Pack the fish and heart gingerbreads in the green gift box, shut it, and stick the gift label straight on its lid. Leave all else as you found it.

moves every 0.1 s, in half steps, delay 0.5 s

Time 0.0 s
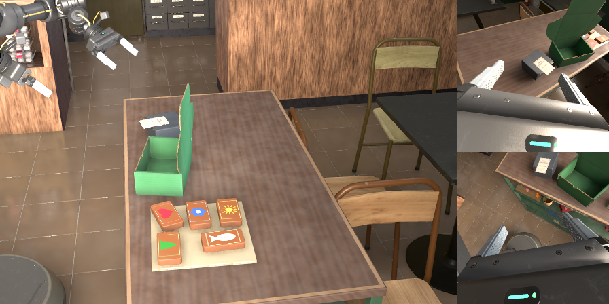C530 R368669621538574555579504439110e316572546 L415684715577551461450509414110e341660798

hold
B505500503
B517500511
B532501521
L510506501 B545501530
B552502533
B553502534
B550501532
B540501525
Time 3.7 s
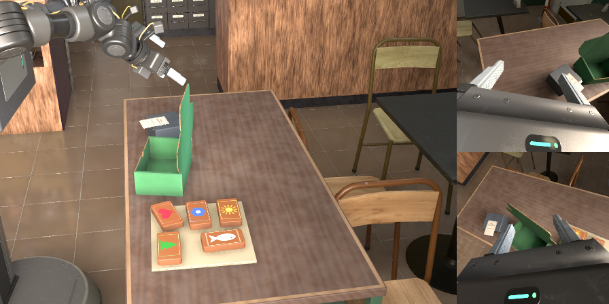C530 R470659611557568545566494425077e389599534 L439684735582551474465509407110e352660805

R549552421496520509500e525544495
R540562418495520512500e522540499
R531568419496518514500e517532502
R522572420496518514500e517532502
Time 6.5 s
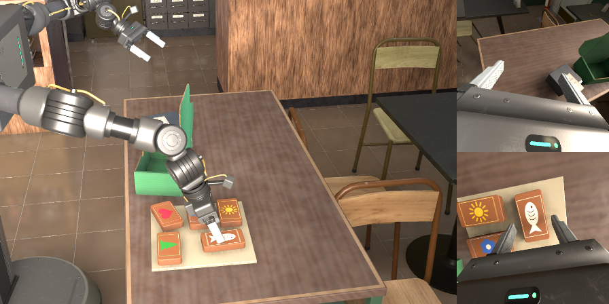C530 R498737543536593506518500402071e413651543 L440684735582551474465509407110e352660805

R500498500
R500498500500500500497
hold
hold
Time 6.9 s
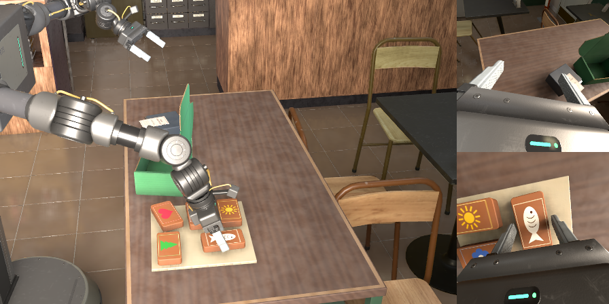C530 R500742543536593506518500402071e415657547 L440684735582551474465509407110e352660805

R500500500500500500497
hold
R500498500500500500497
hold
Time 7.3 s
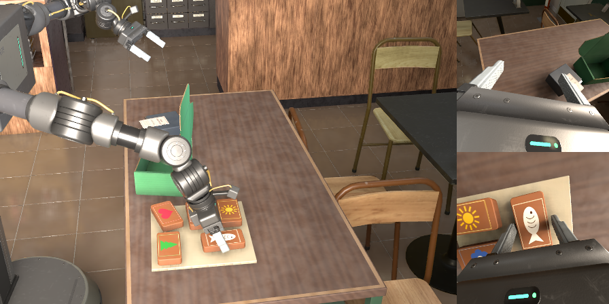C530 R500742543536593506518500402068e415657547 L439684735582551474465509407110e352660805

R500500500500500500497
hold
R500500500500500500497
hold
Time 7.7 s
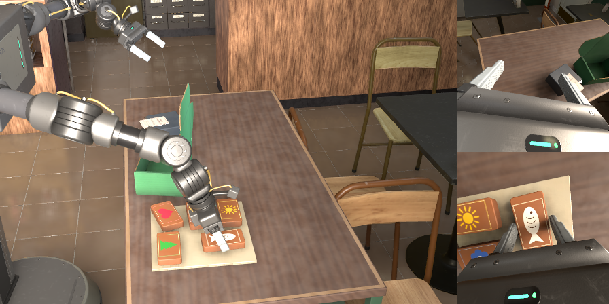C530 R500742543536593506518500402062e415657547 L440684735582551474465509407110e352660805

R500500500500500500497
R500500500500500500497
R500500500500500500497
R500500500500500500497
R500500500500500500497
R500500500500500500497
R500498500500500500497
R500484500500500500497
R498464501500500500497
R492440502501500502497
R480424509501502502497
R454434525500504504497e471446447
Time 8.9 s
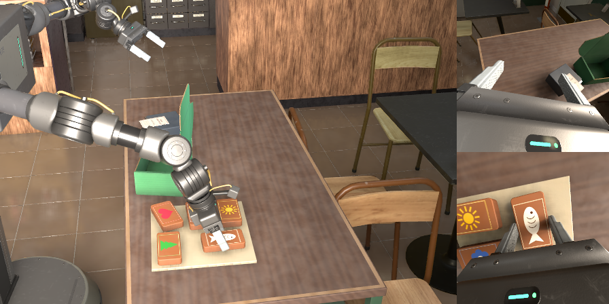C530 R500742543536593506518500402060e415656547 L440684735582551474465509407110e352660805

R428456542500504507497e463454441
R413474549499506510497
R408484552498506513497
R407484555500506512497
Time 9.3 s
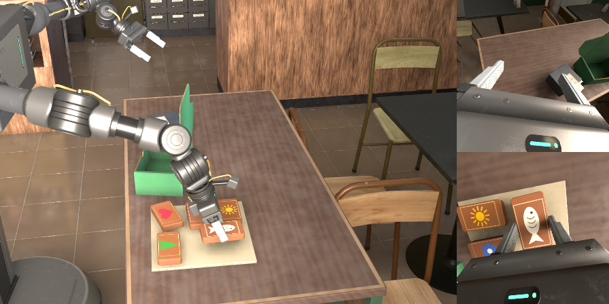C530 R499731544536593506517500402060e413647542 L440684735582551474465509407110e352660805

R405486556500506512497
R405486556500506512497
R410486560500506512497
R419490571499508510500e504480511
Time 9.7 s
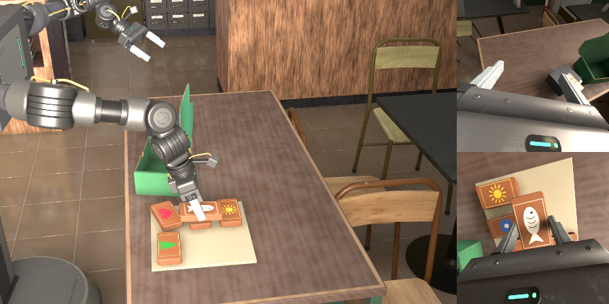C530 R481723554530595504513500401060e405638531 L439684735582551474465509407110e352660805

R434492581499508505497e517480529
R451496594499508503497e529484546
R470498603500508500497
R488500607500506496497
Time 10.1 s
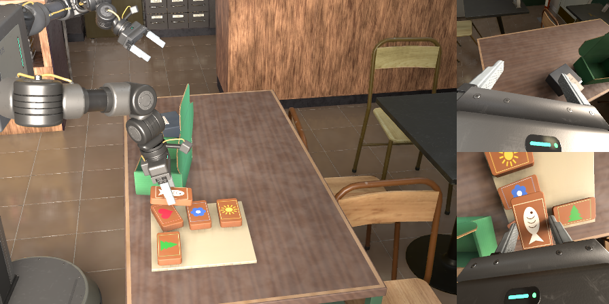C530 R461720567523597502509500400060e401635527 L439684735582551474465509407110e352660805

R502502606500506493497
R507504607502506492500
R511504605501506490497
R511504605499506491500e532498602
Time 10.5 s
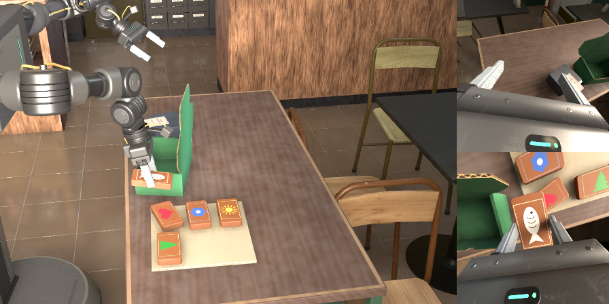C530 R450719586522598500503499400060e407631536 L439684735582551474465509407110e352660805

R510502608499506491500e525492610
R511500605501506490500e516482614
R510502596501506490497e508484604
R508500574500504493500
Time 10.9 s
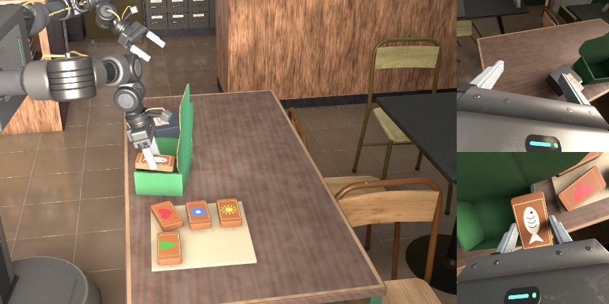C530 R452719609528596499498500400060e416632556 L440684735582551474465509407110e353660805

R506500545500502496500
R502500520501500497500
hold
R499498498
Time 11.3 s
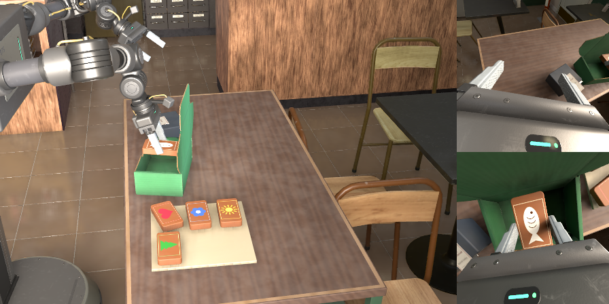C530 R454720629533594498494500400060e420630574 L440684735582551474465509407110e353660805

hold
hold
hold
R502514499
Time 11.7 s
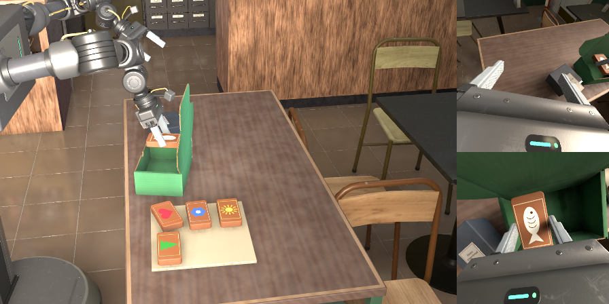C530 R455720638536593497492500400060e421630587 L440684735582551474465509407110e352660805

R502534499
R502560499
R503578498
R503578501
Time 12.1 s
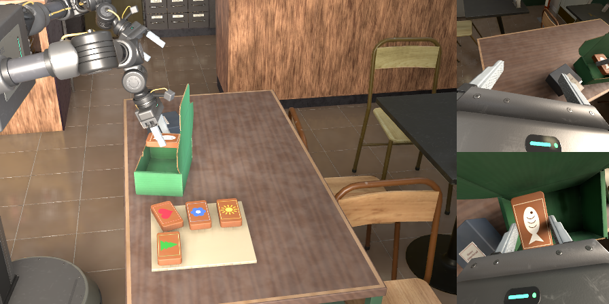C530 R455720638536593497493500400060e421630586 L440684735582551474465509407110e352660805

R502566499501500497500
R500546500
R498528501500500500513
R499512498
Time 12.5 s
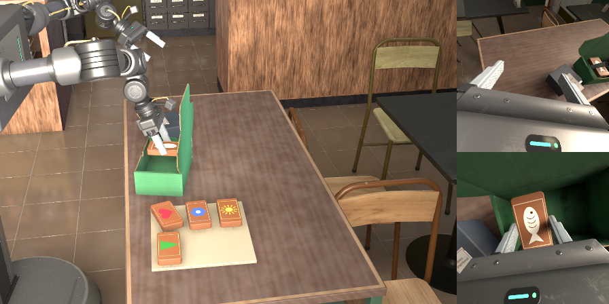C530 R455730638536593497492500400060e422635587 L439684735582551474465509407110e352660805

hold
hold
hold
hold
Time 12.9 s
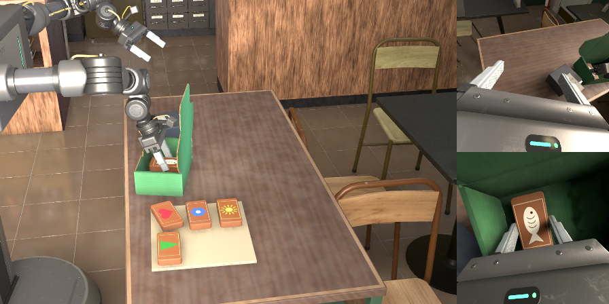C530 R455743638537593497492500400060e423647589 L440684735582551474465509407110e352660805

R500484500
R500464500
R494436501e495446496
R488414500500500500504
R483402491500504500500
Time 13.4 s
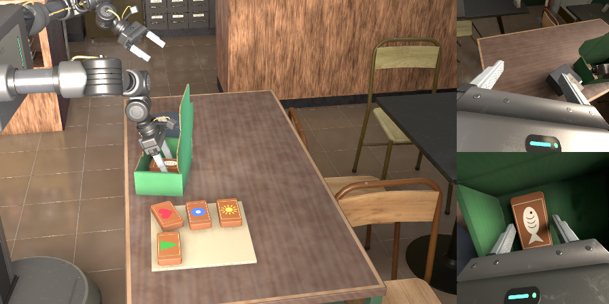C530 R455744638536593497492500400073e423647589 L440684735582551474465509407110e352660805

R481408479500510500500
R482440450500520500500e484432472
R485474423501530502500e487452461
R486492409501536502500e491478449
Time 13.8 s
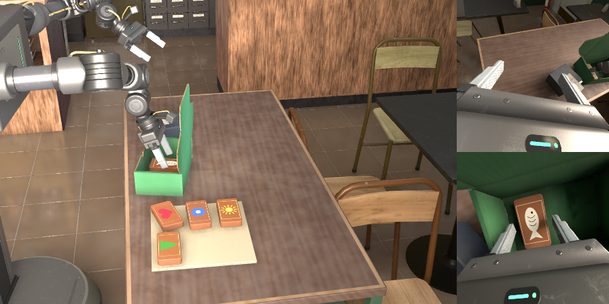C530 R455734638537593497492500400073e422637587 L440684735582551474465509407110e353660805

R486502409501536502500e491482452
R486504409499536503500e487476459
R485502411499536503500e488484452
R485500411501536502500e488494444
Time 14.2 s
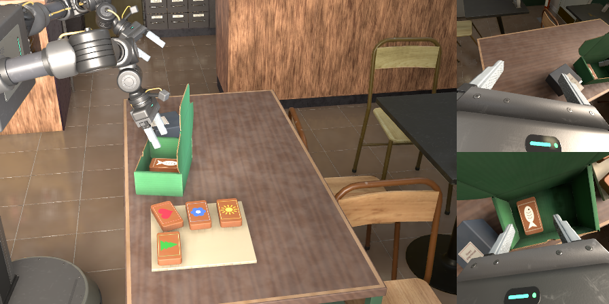C530 R451717630537593493481500402077e419624581 L439684735582551474465509407110e352660805

R485502411501536502500
R492506414501536502500
R502510420498536501500
R516514428498536501500
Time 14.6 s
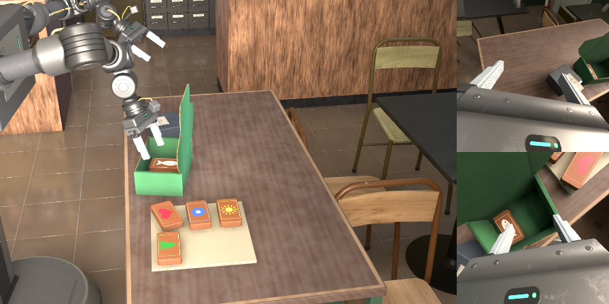C530 R448717610532593484455500411077e417620570 L440684735582551474465509407110e352660805

R528520437501536502500
R543526447501536502500
R551528456500534500500
R546524468500526500500
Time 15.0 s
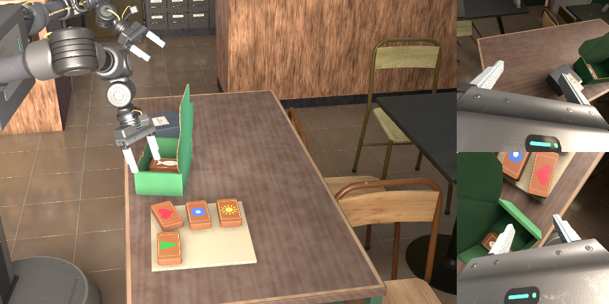C530 R445718591526594477432501426077e414621557 L439684735582551474465509407110e352660805

R532516484500516500500
R518508494499508498500
hold
R500500500500500500500
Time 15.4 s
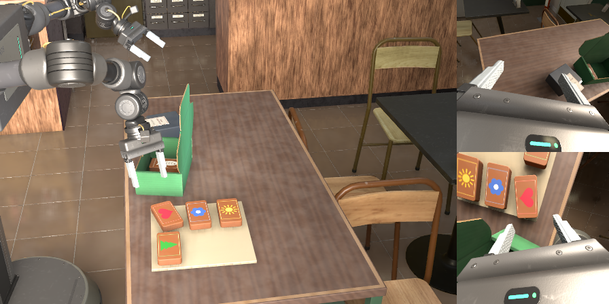C530 R451722580519594472417500445077e414625554 L439684735582551474465509407110e352660805

hold
hold
R500510496500500500497e500502500
R501524490e502510499
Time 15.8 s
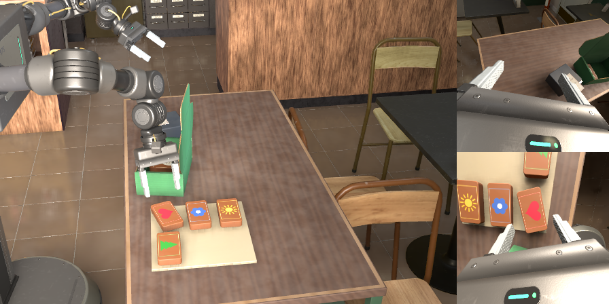C530 R459726575514594470410500457077e416630556 L440684735582551474465509407110e352660805

R503542485
R505554481500500500496
R505552481
R505542485
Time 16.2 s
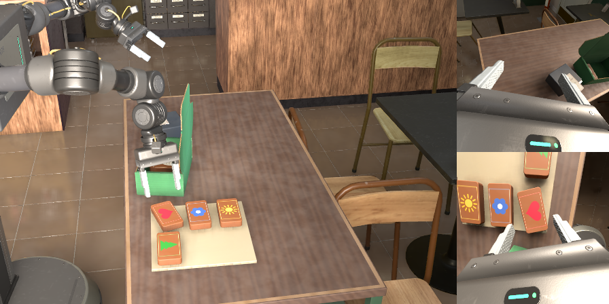C530 R459726575514594470410500457077e416630556 L440684735582551474465509407110e352660805

R503532489
R503522494
R502512496
hold
